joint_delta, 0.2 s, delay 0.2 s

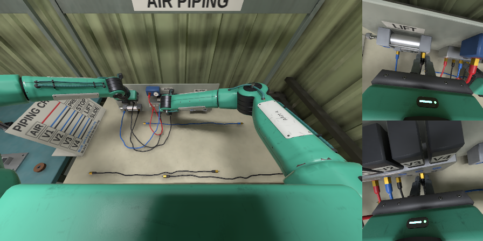R joints 78 4 -106 77 -131 66 -92, 674 74 67, 50 0 -87, 0 -100 0, 13. L joints 100 50 -121 104 60 -50 69, 671 294 164, 50 0 -87, 0 -100 0, 13. Torso joints 765. Base. Head 0 53. Camera 133 3 687, 60 0 -80, 0 -100 0

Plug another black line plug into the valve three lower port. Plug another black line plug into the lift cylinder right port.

R500501499504499501502510 L500502500503500499500515 B500500500
